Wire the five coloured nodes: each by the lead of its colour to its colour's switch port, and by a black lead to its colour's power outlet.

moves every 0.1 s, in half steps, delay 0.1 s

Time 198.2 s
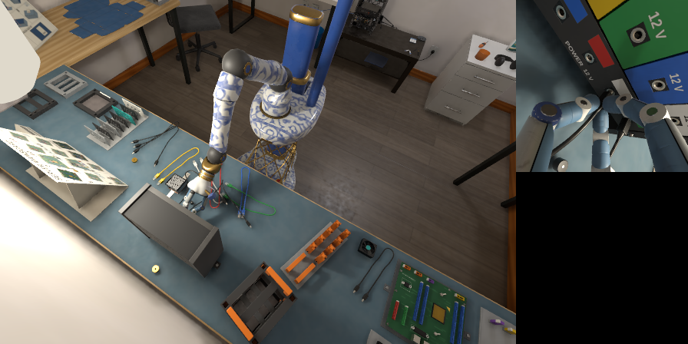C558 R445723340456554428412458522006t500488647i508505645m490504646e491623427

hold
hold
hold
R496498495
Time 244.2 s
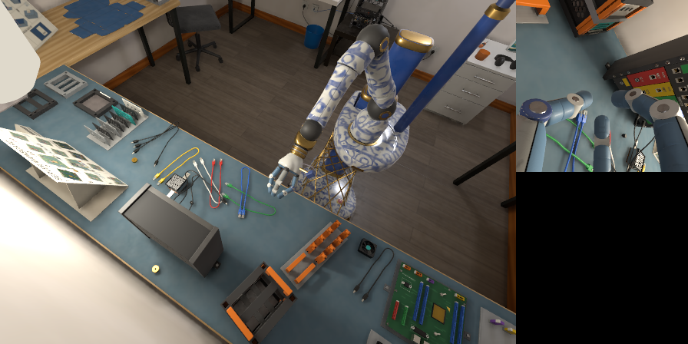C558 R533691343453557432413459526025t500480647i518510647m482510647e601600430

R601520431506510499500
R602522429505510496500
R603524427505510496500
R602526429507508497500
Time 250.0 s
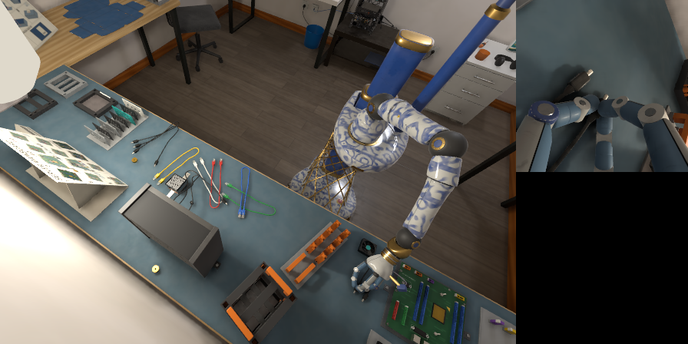C558 R607735273445563445416462539003t500488645i503502641m490509646e658640364

Rt500506498i501500501m508490495
Rt500508497i499499500m509489494
R500498500500498500500t500510495i497498498m512488491
R499484497499488502500i495497497m513487490
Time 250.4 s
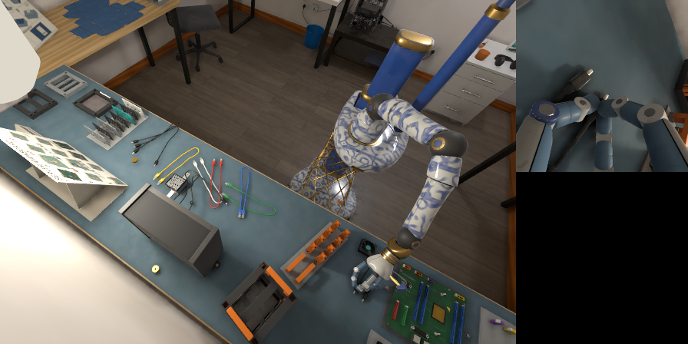C558 R607735274445563445416462539003t500488645i503502641m490509646e658640364

R497468498499476502500t500508495i498499498m510488492
R496450502500468500500t500506496i501500500m507489494e478446521
R498438503501464498500t500507497e423422530
R496416500501458498500t500508496i499500500m508488493e386408545
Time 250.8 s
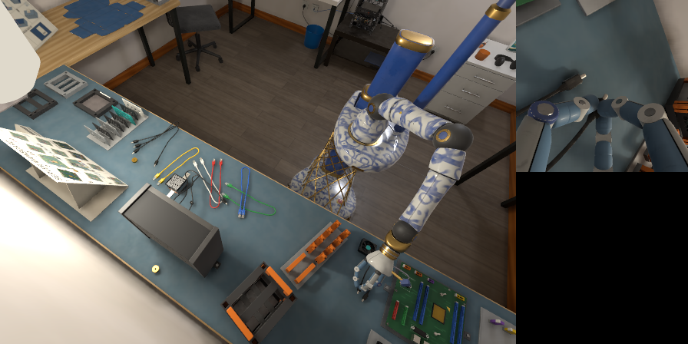C558 R607726274458563435410461521004t500487645i503502641m490508646e653630368

R498392499501452498500t500510495i497499498m510487492
R498370499498456499500t500512494i495498497m511487491
R500362500498468499500
R501360498i497498498m511487491
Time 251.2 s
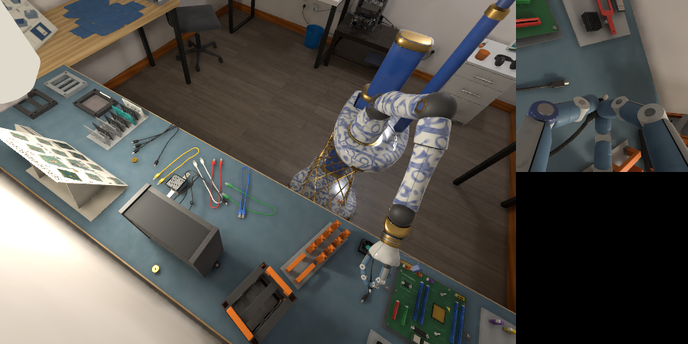C558 R607702274478564426408461495003t500488645i502502641m490508646e635612382

R504362500500498500500m511486491
R506366501501510498500
R506362501501520498500e611486526
R508360502502530501500e612502517
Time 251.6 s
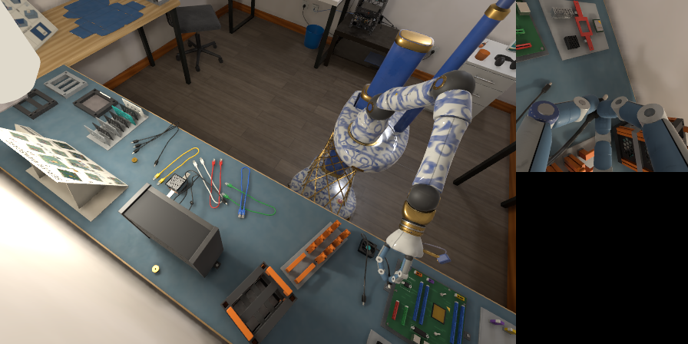C558 R607674275475565428407463499003t500488645i502501641m490507646e651605390

R509360505501534503500e598514508
R510360506499534502500e573518503
R510362506500532500500
R508364510502526501500
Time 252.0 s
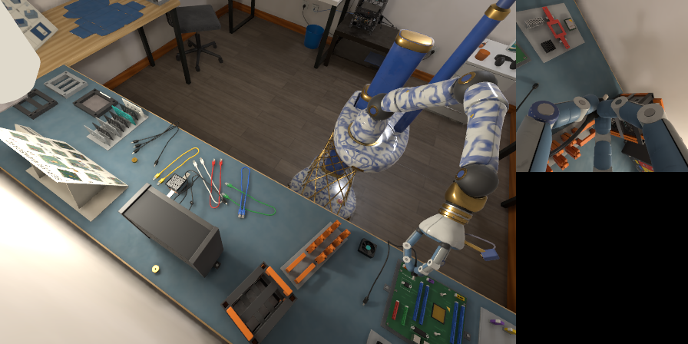C558 R608649277461565435409463518003t500488645i502501641m490507646e664606392

R508366514502518501500i498498499m510485491
R506372518503506499500
R505380519503498499500
R501398522503492499500
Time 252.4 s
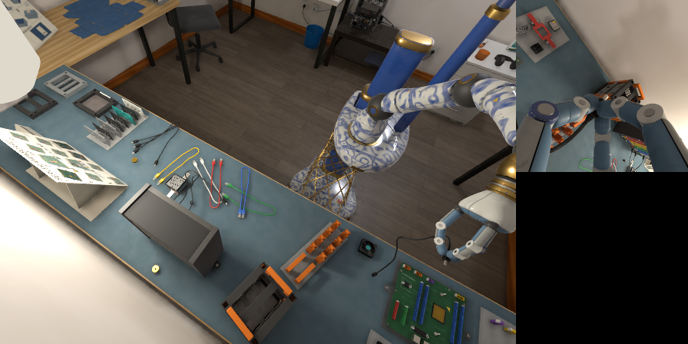C558 R609618281455567441411462526003t500487646i502501641m489507646e661607390

R498416522501490498500
R492432525501490498500i499499500
R487448525501490498500
R485468521t499510495i501500501m509486492
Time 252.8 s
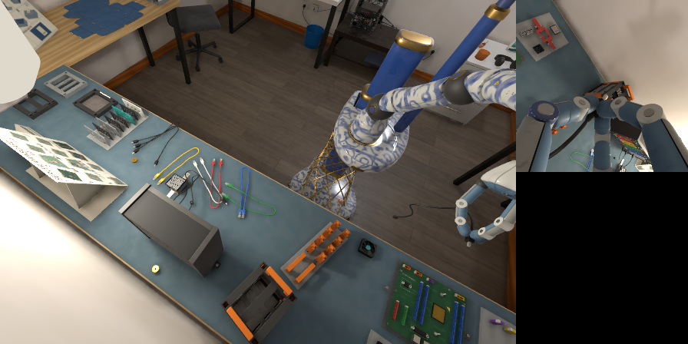C558 R608604287459568439409463519003t500487646i502501641m489507646e654605391

R482484517500496500500t499508496i504502502m507489494
R489494510502496501500
Rt499510495
R498500499t500506498m505494497
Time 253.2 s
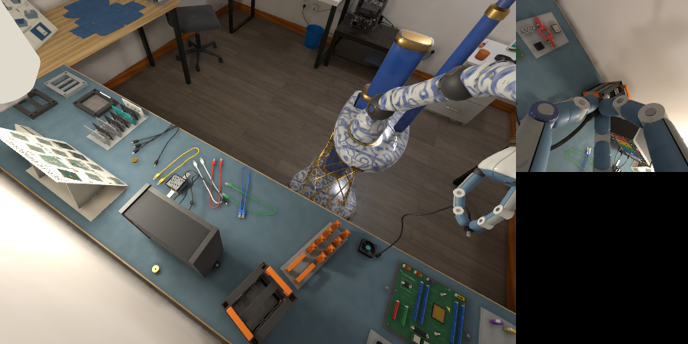C558 R606602289461568438409463517006t500487646i505503643m489507646e652603392

Rt500506497
hold
hold
hold
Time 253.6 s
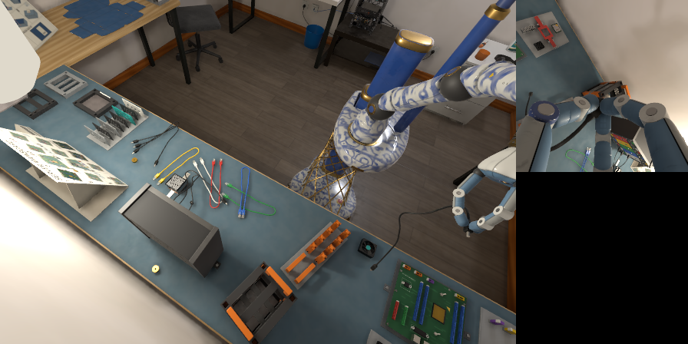C558 R606602289461568438409463517006t500487645i506503643m489508646e652604392

hold
hold
hold
hold
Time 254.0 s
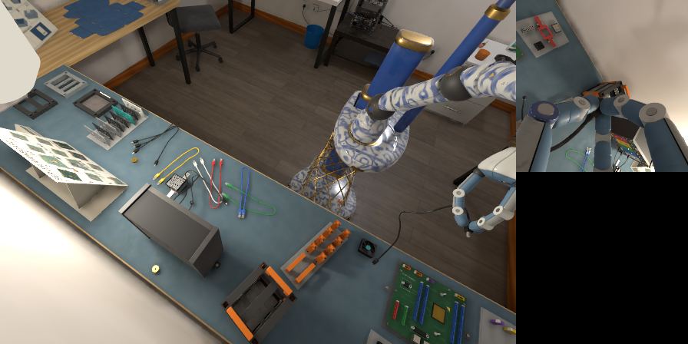C558 R606602289461568438409463517006t500487645i506503643m489508646e652604392

hold
hold
hold
hold
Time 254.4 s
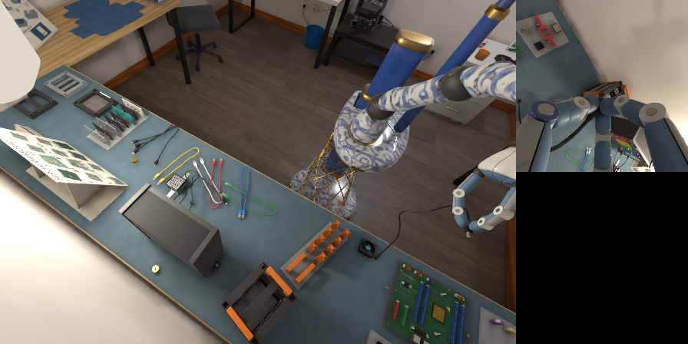C558 R606602289461568438409463517006t500487645i506503643m489508646e652604392

hold
hold
hold
hold
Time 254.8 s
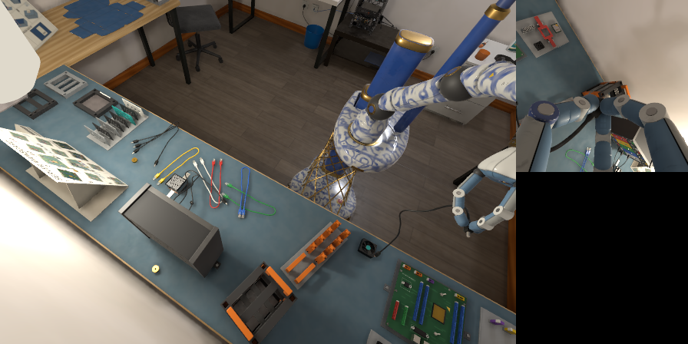C558 R606602289461568438409463517006t500487645i506503643m489508646e652604392

hold
hold
hold
hold
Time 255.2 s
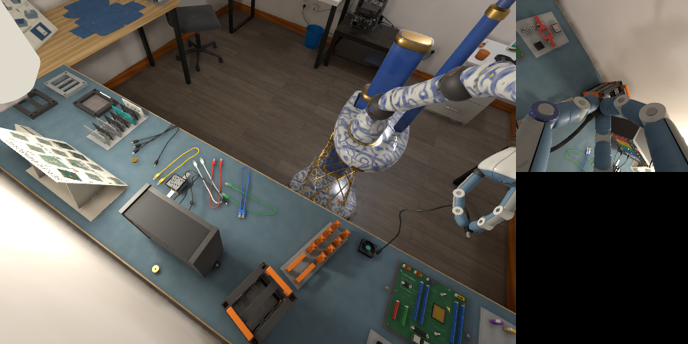C558 R606602289461568438409463517006t500487645i506503643m489508646e652604392

hold
hold
hold
hold
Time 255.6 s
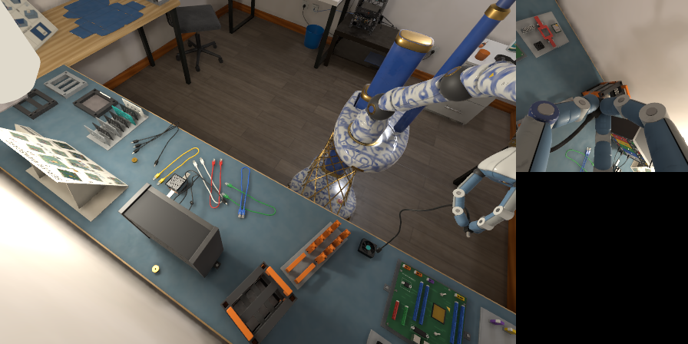C558 R606602289461568438409463517006t500487645i506503643m489508646e652604392

hold
hold
hold
hold
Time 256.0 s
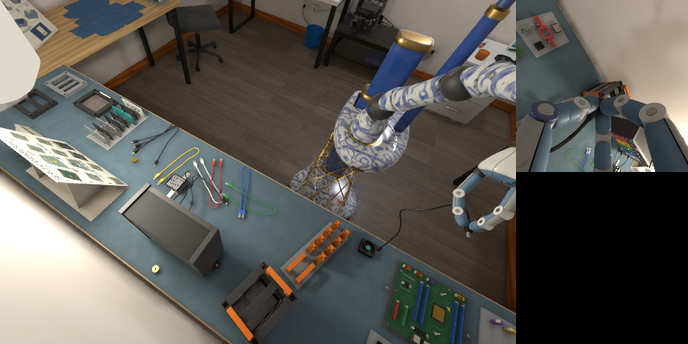C558 R606602289461568438409463517006t500487645i506503643m489508646e652604392

hold
hold
hold
hold
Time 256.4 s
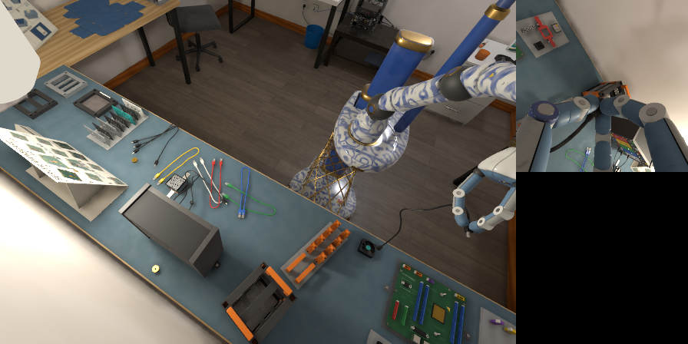C558 R606602289461568438409463517006t500487645i506503643m489508646e652604392

hold
hold
hold
hold
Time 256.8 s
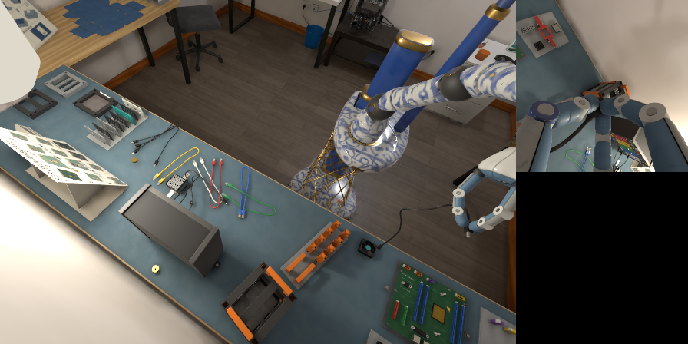C558 R606602289461568438409463517006t500487645i506503643m489508646e652604392

hold
hold
hold
hold
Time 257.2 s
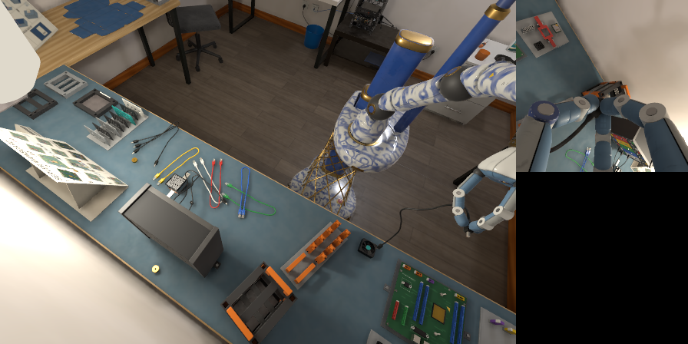C558 R606602289461568438409463517006t500487645i506503643m489508646e652604392

hold
hold
hold
hold
B501494500
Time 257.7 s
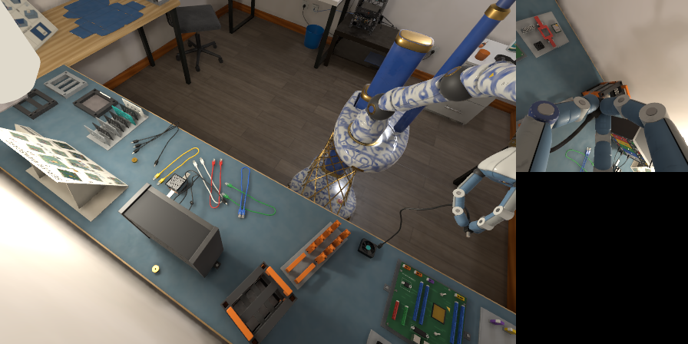C558 R606602289461568438409463517006t500487645i506503643m489508646e652604392

B503482500
B506467500
B508455500
B510446500
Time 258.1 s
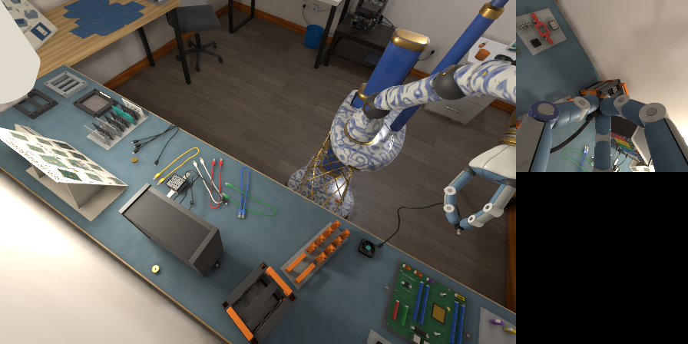C558 R597602292461568438409463517006t500487645i506503643m489508646e640604396

B511441500
B511438500
Rm504492496 B510440499
B510446499
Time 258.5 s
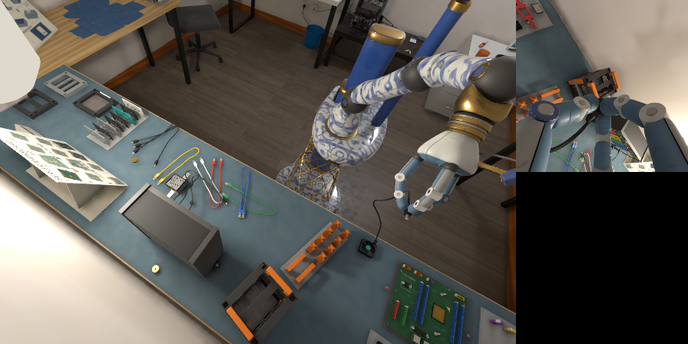C558 R572602299461568438409463517006t500487645i506503643m489508646e615604403

B508455500
B506466500
B503481500
hold
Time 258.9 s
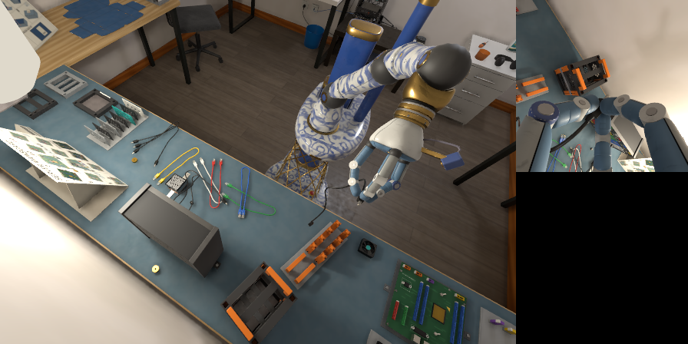C558 R555602305461568438409463517006t500488645i506503643m488508646e601604408

hold
hold
hold
hold
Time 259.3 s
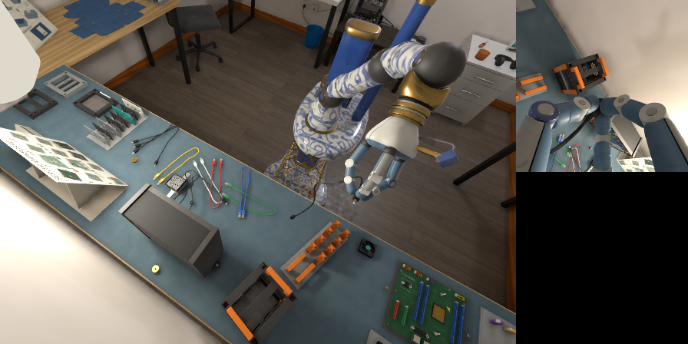C558 R555602305461568438409463517006t500488645i506503643m488508646e601604408

hold
hold
hold
hold
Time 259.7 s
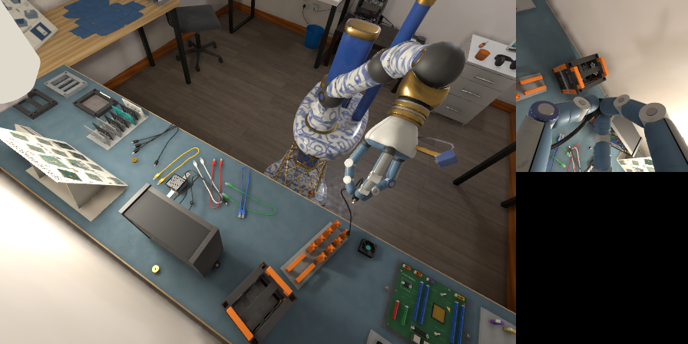C558 R555602305461568438409463517006t500488645i506503643m488508646e601604408

hold
hold
hold
hold
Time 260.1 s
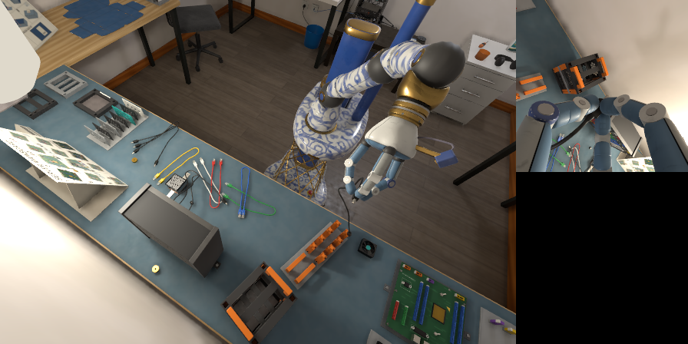C558 R555602305461568438409463517006t500488645i506503643m488508646e601604408

hold
hold
hold
R488500512
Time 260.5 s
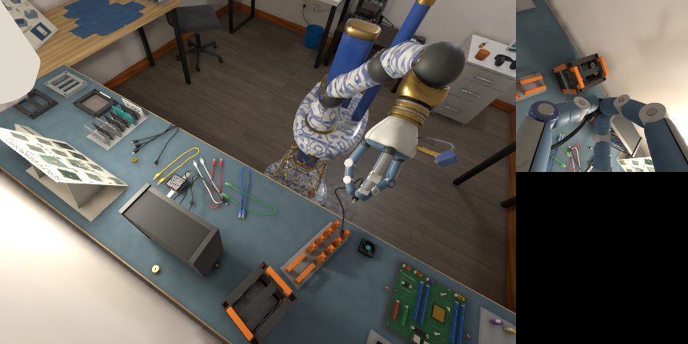C558 R555602305461568438409463517006t500488645i506503643m488508646e601604408

R474500524
R457498539497502501500
R446500549
R431500563499502502500
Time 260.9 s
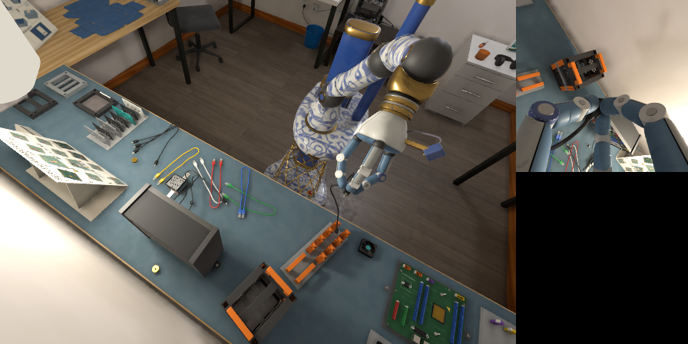C558 R548602310460567438409463518006t500488645i506503643m488508646e601598416

R417500574499502502500m504493497
R410502578499504502500
R409502580497504501500
R410502578t500507497i498499499m506492496
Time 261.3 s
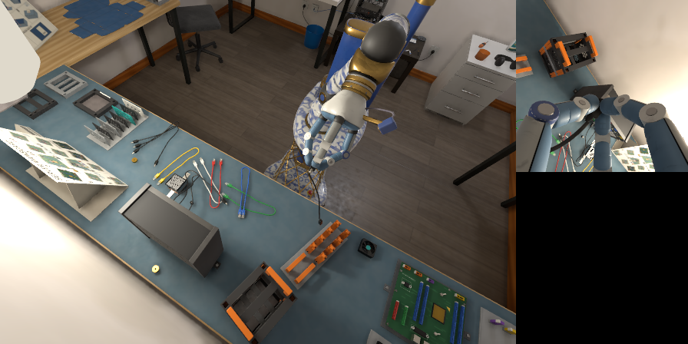C558 R531603326459566438410462520006t500488645i506503643m488508646e597592429

R410504578499502502500t500505497i500501500m505493497
R412508575499504502500
R422512567i501500501
R433518555
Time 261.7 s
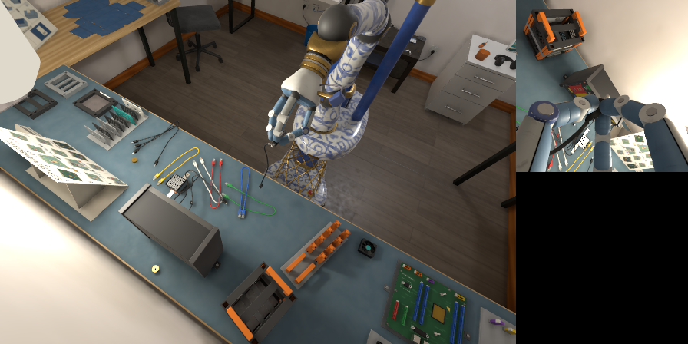C558 R513604342458565437410462522006t500488645i505504643m488508646e590589439

R447524545499502502500
R465532530
R476540520500502500500
R485552512t500505498
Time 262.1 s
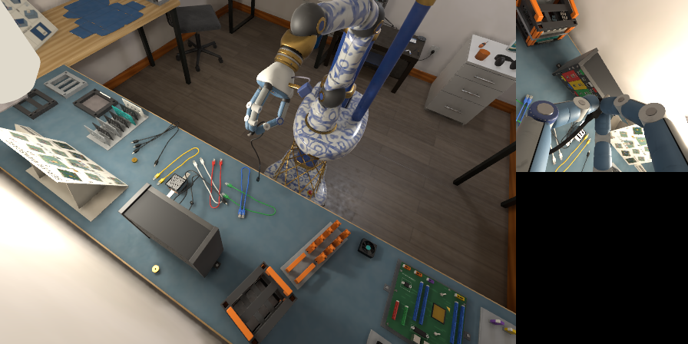C558 R503610350457564437410462522007t500488645i506503643m488508646e588589443

R491568506
R495588504
R496604502t500507497i498499498m507492495
R492616502i496498498m508490495
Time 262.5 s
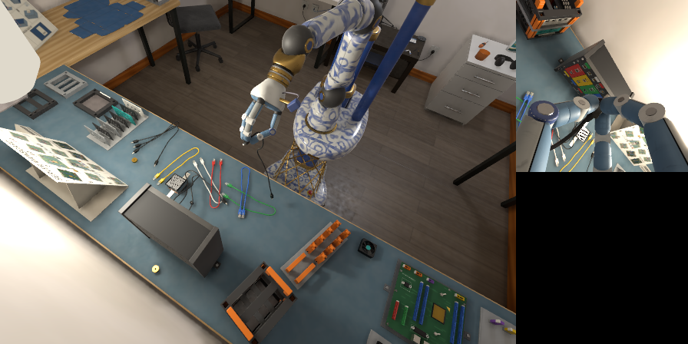C558 R501626351457564437410462523007t500488645i506503643m488508646e588588446

R486616501t500509496i495498497m509489494e507506462
R473614502t500510495i495498497m511488493
R466608502502502501500t500511494i495497496m512487491
R452604506
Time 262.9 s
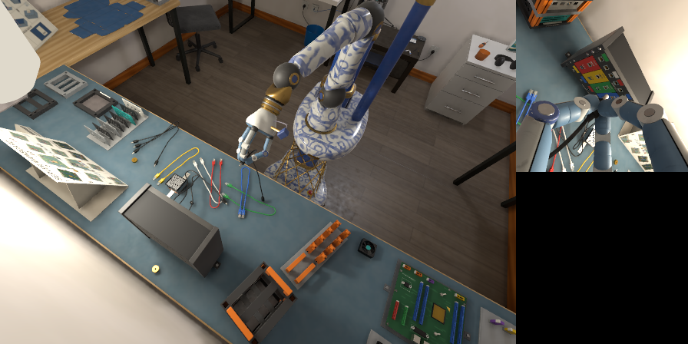C558 R498650351457564437410462522004t500488645i503502641m489508646e587590437

R441602504t500512494m512487491
R431600502i497498498e444534426
R427598500e439542423
R428596496498500499500
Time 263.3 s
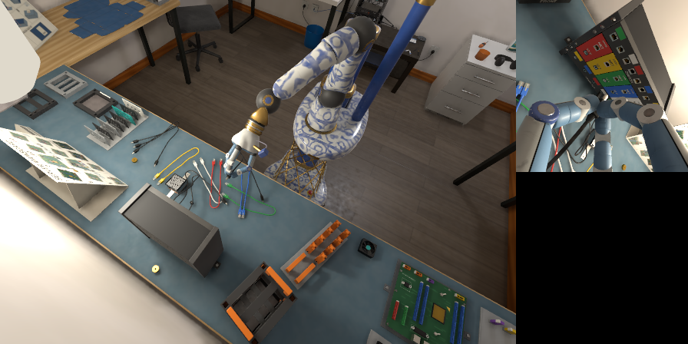C558 R485671352456565437411461523003t500488645i502501640m489508646e576597422

R430594492
R436596486
R444598480
R451602472
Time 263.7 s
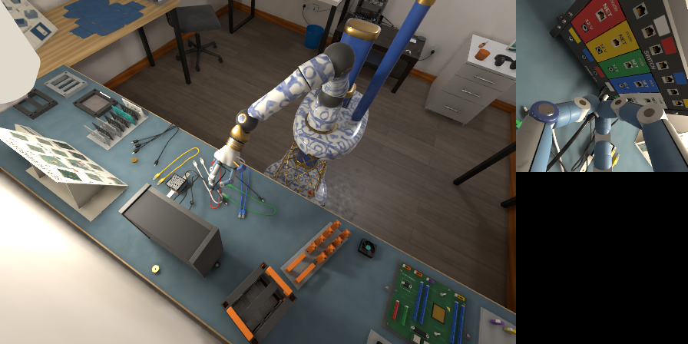C558 R470692350456565437410462523003t500488645i502501640m489508646e561610408

R457600467i498498499m512486490
R465590457
R468576452
R474560454
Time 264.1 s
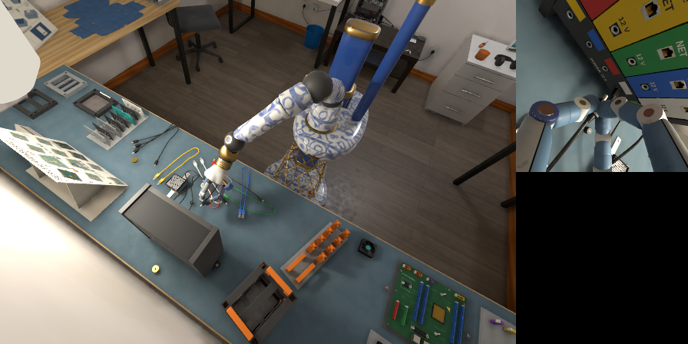C558 R461713343456565437410462523003t500488645i502501641m489507646e551626399

R478544459
R484526465
R489516472
R495506485500500500500t499510494i502500501m510487492
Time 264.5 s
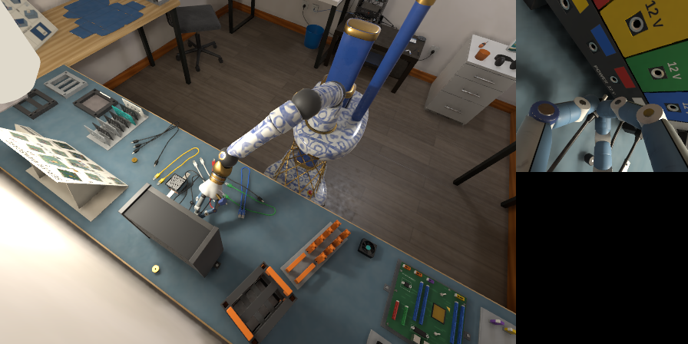C558 R457721336456564437410462523003t500488645i502501641m489507646e547635396

Rt499508496i505502503m507488494
hold
Rt500509495i499500499m508489494
Rt500505497i500501500m505493496
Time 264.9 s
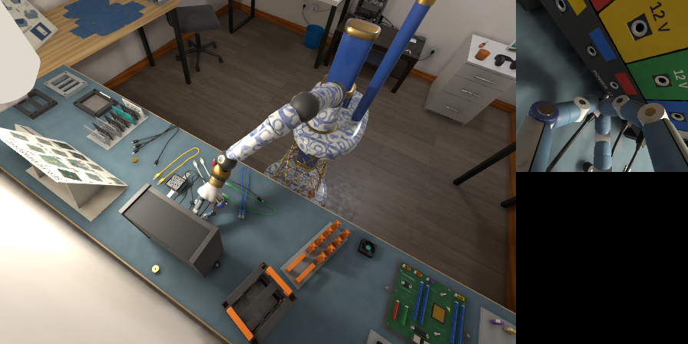C558 R456722335456565437410462523006t500488645i506503643m489507646e547636396

hold
R499498494501500498500
R497494486505500496500t500506498
R494490482509502494500
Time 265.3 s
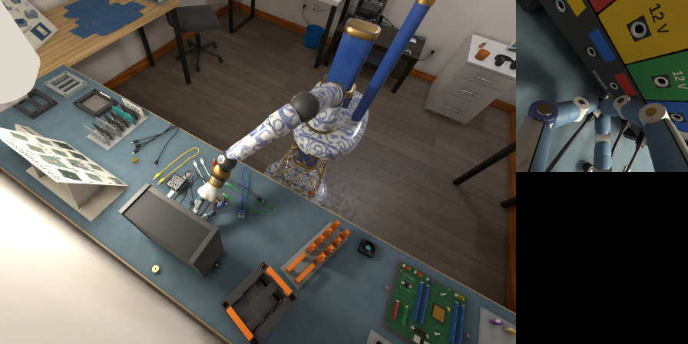C558 R456722334457565438410463523006t500487645i505503643m489508646e546636396

R495490485509502496500
R496494491507500497500
hold
hold
